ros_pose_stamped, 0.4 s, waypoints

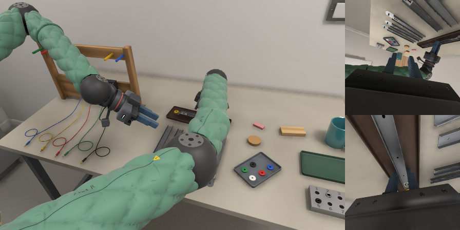R 901 291 26, -19 29 -94, -83 -56 0, 23. L 644 164 200, 68 -34 -64, 45 89 0, 31. Camera 445 -411 679, 33 72 -61, 88 -47 -8
right_pose: {position: {x: 0.9013, y: 0.2914, z: 0.0257}, orientation: {x: -0.871, y: 0.459, z: 0.156, w: 0.083}}
right_gripper: {position: 0.0235}
left_pose: {position: {x: 0.6443, y: 0.1637, z: 0.2004}, orientation: {x: 0.209, y: 0.882, z: -0.098, w: 0.411}}
left_gripper: {position: 0.0311}

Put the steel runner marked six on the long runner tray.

right_pose: {position: {x: 0.9014, y: 0.2912, z: 0.0197}, orientation: {x: -0.871, y: 0.459, z: 0.155, w: 0.083}}
right_gripper: {position: 0.0405}
left_pose: {position: {x: 0.6450, y: 0.1635, z: 0.2010}, orientation: {x: 0.209, y: 0.882, z: -0.098, w: 0.411}}
